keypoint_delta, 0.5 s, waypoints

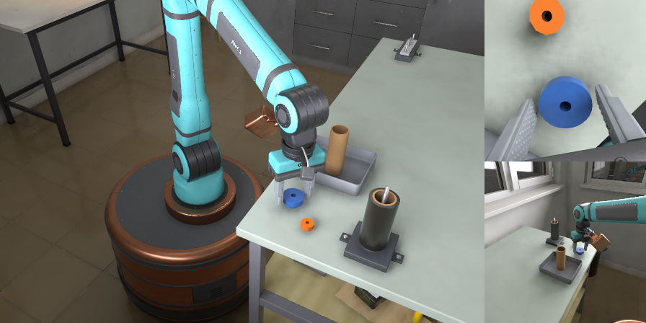R 111 658 709, 0 100 0, -94 0 -34, 60. Camera 686, 0 62 78, 100 1 0

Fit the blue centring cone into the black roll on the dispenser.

R500483500481499493518499506
